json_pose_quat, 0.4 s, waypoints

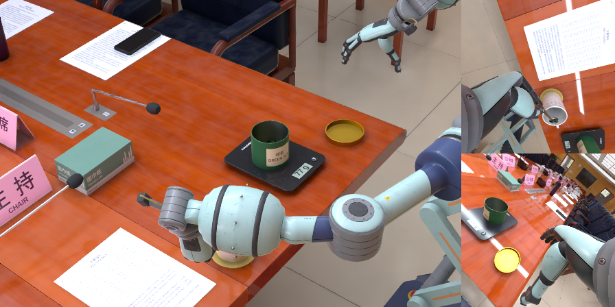R 465 -73 965, -1 0 -100, 97 26 -1, 96, tips 15 -21 117, 21 115 119, 4 116 120, -13 115 117. L 446 602 928, 28 -86 -43, 23 -38 90, 0, tips 15 -40 124, 17 -52 125, 7 -45 63, -10 -44 56. Camera -331 1417 2041, 51 -59 -63, -78 -62 -5
{"right": {"position": [0.465, -0.073, 0.965], "rotation": [0.002, -0.610, -0.793, 0.005], "gripper": 0.096, "thumb": [0.015, -0.021, 0.117], "index": [0.021, 0.115, 0.119], "middle": [0.004, 0.116, 0.120], "ring": [-0.013, 0.115, 0.117]}, "left": {"position": [0.446, 0.602, 0.928], "rotation": [0.530, 0.829, 0.172, 0.057], "gripper": 0.000, "thumb": [0.015, -0.040, 0.124], "index": [0.017, -0.052, 0.125], "middle": [0.007, -0.045, 0.063], "ring": [-0.010, -0.044, 0.056]}}

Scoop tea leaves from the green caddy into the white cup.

{"right": {"thumb": [0.015, -0.022, 0.118], "index": [0.021, 0.116, 0.119]}, "left": {"position": [0.457, 0.585, 0.949], "rotation": [0.394, 0.906, 0.149, 0.045], "thumb": [0.018, -0.058, 0.116], "index": [0.020, -0.033, 0.116]}}
